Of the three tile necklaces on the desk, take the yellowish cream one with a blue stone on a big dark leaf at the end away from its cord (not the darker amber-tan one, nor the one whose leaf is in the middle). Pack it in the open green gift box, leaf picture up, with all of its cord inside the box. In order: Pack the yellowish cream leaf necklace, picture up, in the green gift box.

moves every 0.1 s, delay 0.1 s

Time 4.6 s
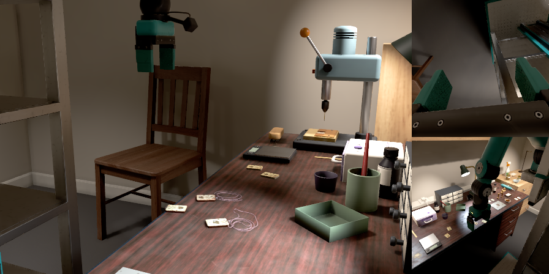C513 R472517500500600500461500408094e456395474

hold
R500502500
R500507500e500507500
R500514500e500515500
R500521500e500521500
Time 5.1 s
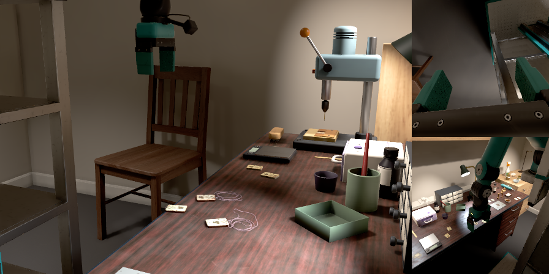C513 R472520500500600500461500408094e456398474

R500526500e501526502
R500527500e501526502
R500523500e500523500
R500523500e500523500
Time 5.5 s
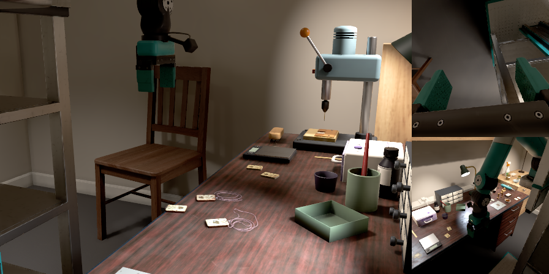C513 R472529500500600500461500408094e456406474

R500521500e500522500
R500520500e500520500
R500520500e500520500
R500521500e500521500
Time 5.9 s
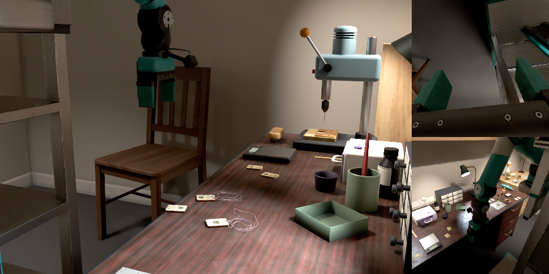C513 R472538500500600500461500408094e456415474

R500521500e500521500
R500520500e500520499
R500518500e499519498
R500513500e498514497
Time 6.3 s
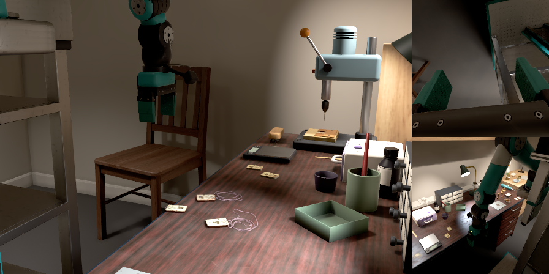C513 R472548500500600500461500408094e456426474

hold
hold
hold
hold
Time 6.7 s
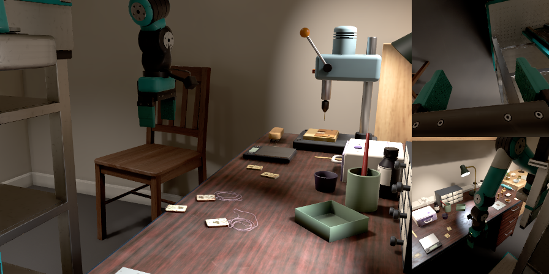C513 R472549500500600500461500408094e456427474

hold
R501501494500499500497
R503501486500498500487
R507501474500497500500
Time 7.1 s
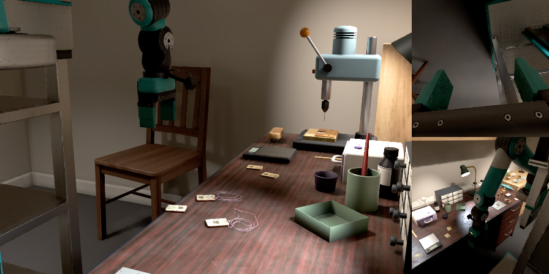C513 R472549498500600500462500408082e456427473

R510501464500496500487
R512504453500496500500
R513507449500495500488
R514511445500495500500
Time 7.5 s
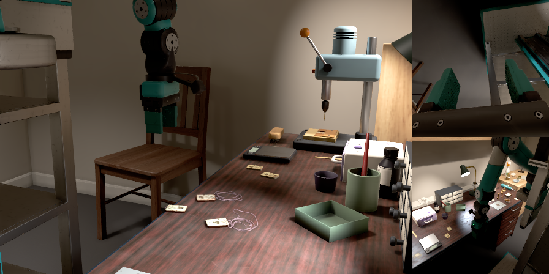C513 R477551479500600500468500405056e465425465

R514514446499495500487
R514517444499495500500
R513518445500495500500
R513518445500495500500
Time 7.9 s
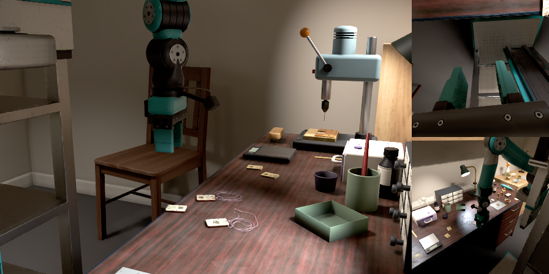C513 R482556459500600500474500403043e475428457

R513518447500495500500
R513518451500495500500
R512517456500495500500
R509516465499496500500
